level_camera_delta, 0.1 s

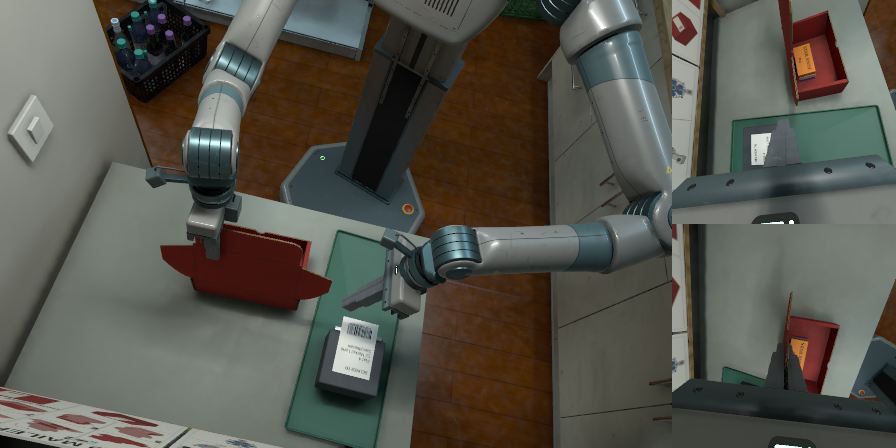R -97 861 347, -3 98 -19, 16 19 97, 3. L 167 893 267, -49 87 -9, 16 19 97, 0. Base. Camera 1909, 14 89 43, 99 -15 0

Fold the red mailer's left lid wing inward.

R499501502500500500497 L499500502 B500500500
